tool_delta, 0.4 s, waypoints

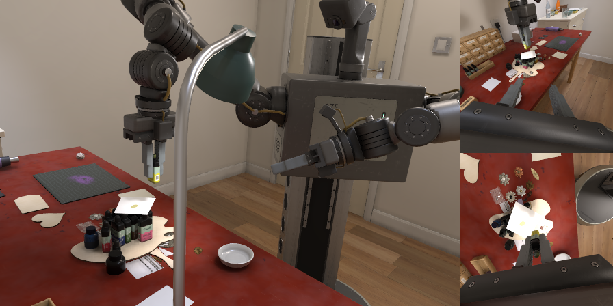R -145 279 724, -1 100 -1, 73 1 69, 15. L 120 264 737, -92 39 6, 21 34 92, 54. Camera 430, 2 30 95, 100 -6 0

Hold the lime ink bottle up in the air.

R474574487499500535485 L519510535521517479500
